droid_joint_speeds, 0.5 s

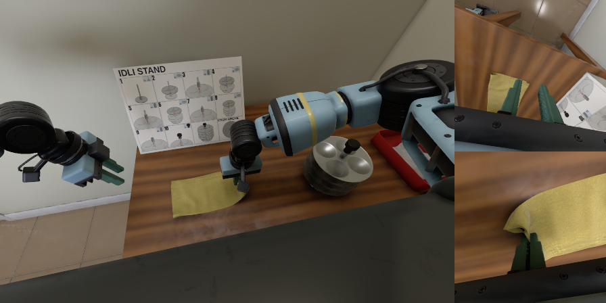R joints 108 28 -113 109 79 -65 82, 415 -100 36, 1 4 -100, -2 100 4, 3. L joints 107 59 -94 117 91 -70 -24, 441 226 144, 5 -26 -97, 99 16 1, 29. Torso joints 455. Base. Camera 156 -14 562, 58 -12 -80, -20 -98 0

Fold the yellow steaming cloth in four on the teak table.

[0.10, -0.15, 0.10, -0.02, 0.15, -0.19, 0.09, 0.95, 0.00, 0.00, 0.00, 0.00, 0.00, 0.00, 0.00, 0.74, 0.000, 0.000, 0.000, 0.000]
